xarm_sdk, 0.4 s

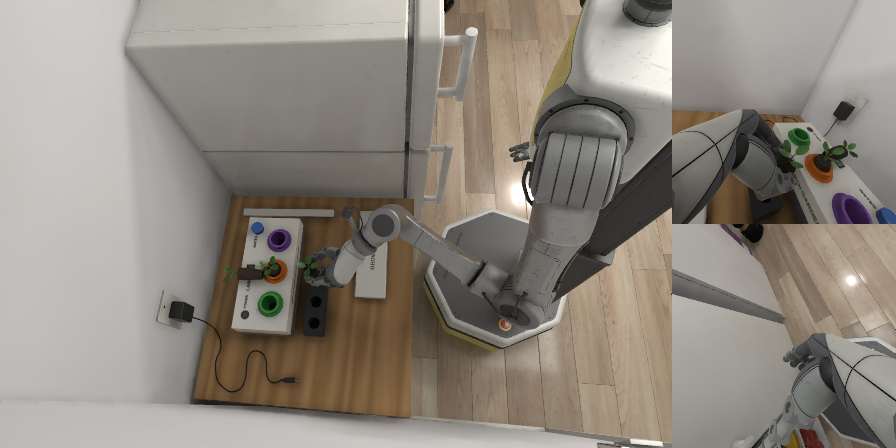R 118 -189 803, 81 51 -29, 8 -58 -81, 104, tips 9 -10 133, 25 112 135, 7 113 135, -11 113 131. L 491 434 1014, 79 14 -60, 20 -98 4, 13, tips 15 -30 134, 16 -72 136, 7 -48 71, -11 -45 62. Base. Camera 182 646 2046, 27 -30 -92, -90 -41 -13
right.set_servo_cartesian([117.6, -188.7, 803.4, -109.4, -30.6, -47.7])
right.set_gripper_position(850)
right.move_thumb(8.8, -10.0, 133.1)
right.move_index(24.9, 112.3, 134.9)
right.move_middle(6.5, 112.7, 135.3)
right.move_ring(-11.4, 113.1, 131.3)
left.set_servo_cartesian([490.7, 433.8, 1013.6, 176.5, -53.1, 14.5])
left.set_gripper_position(110)
left.move_thumb(15.2, -30.2, 133.9)
left.move_index(16.1, -71.9, 135.6)
left.move_middle(7.2, -47.9, 70.5)
left.move_ring(-10.6, -44.8, 62.0)
base.move(0.0, 0.0, 0.0)

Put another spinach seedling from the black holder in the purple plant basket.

right.set_servo_cartesian([117.8, -188.7, 803.1, -109.5, -30.5, -47.7])
right.move_thumb(8.8, -9.9, 133.1)
right.move_index(24.9, 112.2, 134.9)
right.move_middle(6.5, 112.7, 135.4)
right.move_ring(-11.4, 113.1, 131.4)
left.set_servo_cartesian([552.5, 408.9, 1092.2, 177.3, -52.9, 8.8])
left.set_gripper_position(0)
left.move_thumb(15.5, -36.1, 132.7)
left.move_index(16.9, -65.4, 134.2)
left.move_middle(7.2, -47.9, 70.0)
left.move_ring(-10.6, -45.8, 62.0)
base.move(-0.1, 0.0, 0.0)
